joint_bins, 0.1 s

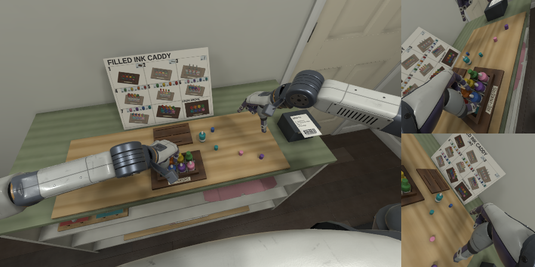R joints 56 74 -67 118 63 -51 24, 503 -286 965, 0 0 -100, 91 42 0, 72, tips 15 -12 123, 15 106 124, 6 44 74, -10 40 66, -22 39 59. L joints 55 37 -84 123 31 -65 49, 426 21 889, 1 0 -100, -76 64 0, 20, tips 15 -22 125, 16 -71 125, 6 -44 64, -10 -43 56, -22 -42 51. Torso joints 745. Base. Camera 123 -16 1448, 59 -13 -80, -22 -98 0

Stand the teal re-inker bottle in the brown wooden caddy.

128 124 128 128 124 126 132 157 128 141 129 127 119 130 128 128 128 128 128 128 128 128 128 132 136 131 132 136 128 126 65 128 128 128 128 128 128 128 128 129 128 128 128 127 128 127 128 128 128 128
